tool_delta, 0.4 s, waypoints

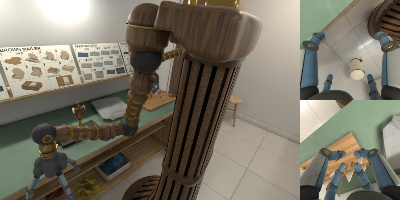R 66 612 1415, 0 100 2, -86 -1 51, 42, tips 0 -31 179, 31 0 179, 0 31 179, -31 0 179. L -360 723 518, 0 100 0, 56 0 83, 195, tips 0 110 179, 110 0 179, 0 -110 179, -110 0 179. Base. Camera 791, 4 45 89, 100 -10 0

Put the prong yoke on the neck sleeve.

R344463542500501516499t500500500i501500500m500500500r500500500 L500500500 B500500500
